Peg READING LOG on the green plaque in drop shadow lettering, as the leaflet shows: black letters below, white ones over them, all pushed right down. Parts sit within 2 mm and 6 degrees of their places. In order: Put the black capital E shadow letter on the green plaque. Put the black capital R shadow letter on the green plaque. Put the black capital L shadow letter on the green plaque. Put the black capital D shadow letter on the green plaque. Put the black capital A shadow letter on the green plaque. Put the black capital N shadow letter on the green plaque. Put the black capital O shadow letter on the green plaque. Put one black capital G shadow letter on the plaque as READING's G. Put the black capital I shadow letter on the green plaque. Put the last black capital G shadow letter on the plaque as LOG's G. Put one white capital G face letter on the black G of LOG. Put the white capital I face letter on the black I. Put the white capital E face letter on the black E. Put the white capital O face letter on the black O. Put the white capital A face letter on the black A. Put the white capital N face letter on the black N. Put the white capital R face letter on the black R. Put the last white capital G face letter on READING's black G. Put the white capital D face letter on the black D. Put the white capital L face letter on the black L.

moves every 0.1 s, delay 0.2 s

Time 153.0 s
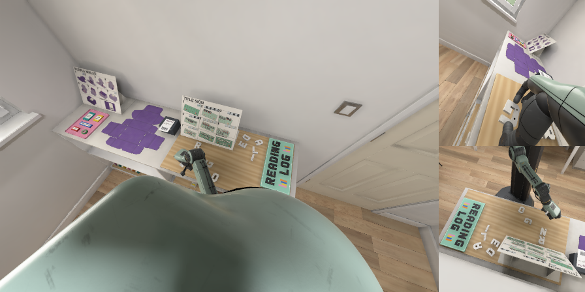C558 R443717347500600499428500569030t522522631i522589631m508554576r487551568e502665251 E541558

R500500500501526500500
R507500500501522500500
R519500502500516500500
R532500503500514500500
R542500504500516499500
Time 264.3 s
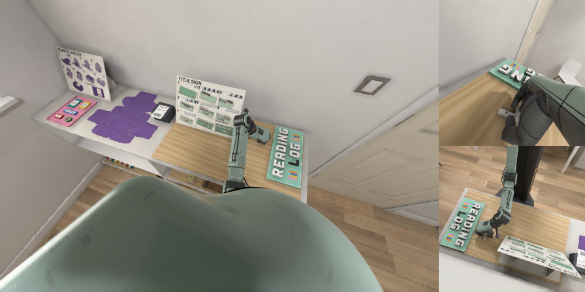C558 R561693381506597525598500479009t522536628i524575631m508553590r487548580e514655286 E541558

R500505499t500502500i500498499
Rt499499502i499503502m500500501r500500501
R500501500m500500501
Rt500499500
Ri500501500
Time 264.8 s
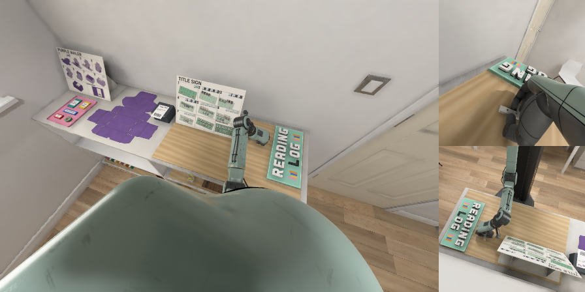C558 R561695381506597525598500479005t522539629i524573630m508552589r487548579e513655285 E541558

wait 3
Rt500504500i500496500
R500499500t500505500i501495500
Ri501495500
Rt500503500i501495500
Rt500502500i500495500
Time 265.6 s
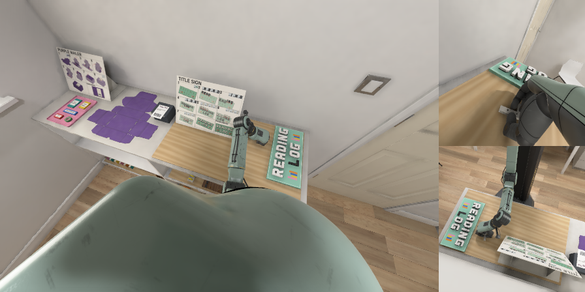C558 R561695381506597525598500479000t522542628i525570631m508552589r487548580e514655285 E541558

Rt500499500i500498499
Rt501503498i501496497m500500498r500500498
Rt501507496i501493495m500500496r500500496
Rt501508496i501493496
Rt501510495i501491496m500500496r500500496
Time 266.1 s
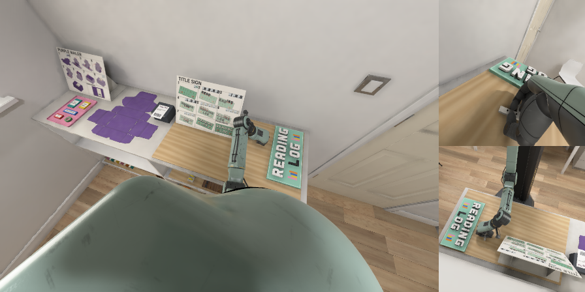C558 R561695381506597525598500479000t522541629i525568631m508553587r487549578e514655285 E541558

R500498500m500500496r500500497
R500494500m500500496r500500497
R500486499m500500496r500500497
R501476498500499500500
R507472494500494500500m500500496r500501497
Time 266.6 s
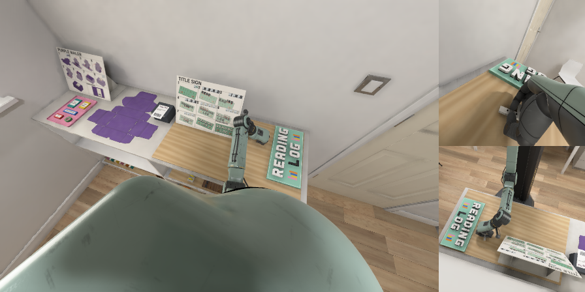C558 R561692381506597525598500479000t522541629i524568631m508553581r487549573e514655286 E541558

R515477486500488500500
R520486479500483500500m500501497r500501497
R521493477500482500500
R521498478500482500500m500501498r500501498
R520500479500482500500
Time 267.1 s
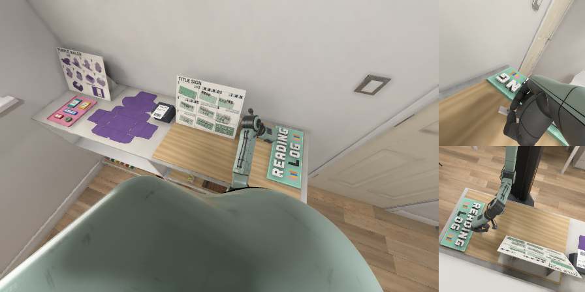C558 R568681373499597526600500502000t522542629i524568631m508554577r487550569e516658276 E541558

R520501479500482500500r499502499
R521500479500482500500
R521500479501482500500
R520500478501483500500
R520500479500483500500
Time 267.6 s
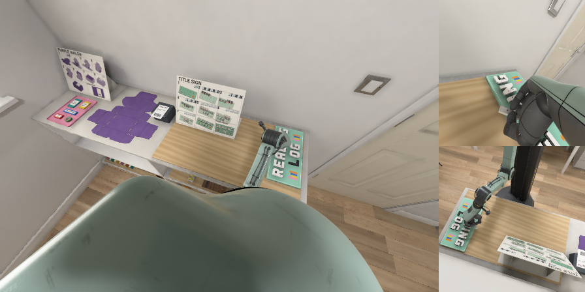C558 R581682360489597524592500540000t522542629i524568631m508554575r486552567e519662264 E541558

R520500479500482500500
R521500479500482500500
R521500479500482500500
R520500479500483500500
R520500479500483500500
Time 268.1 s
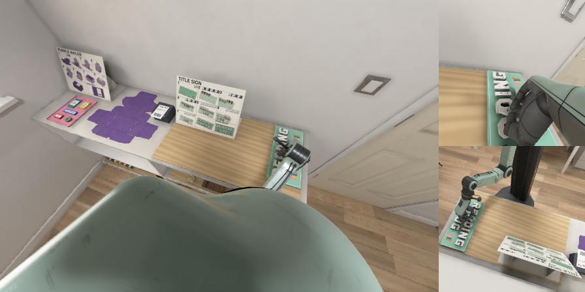C558 R590681349483597520575500566000t522542629i524568631m508554575r486552567e525662259 E541558

R520500479500482500500
R520501479499482500500
R519504481499484500500
R516507484500486500500
R511509490500490500500
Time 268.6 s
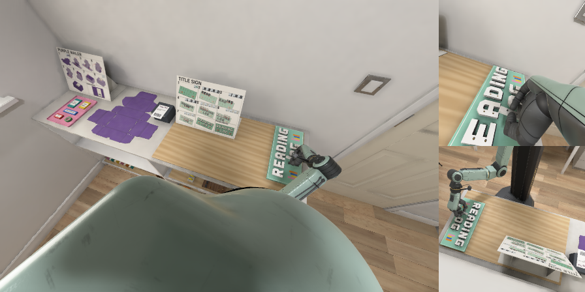C558 R601682338477597512549500587000t522542629i524568631m508554575r486552567e535659259 E541558

R504511496
R501509499
hold
hold
hold
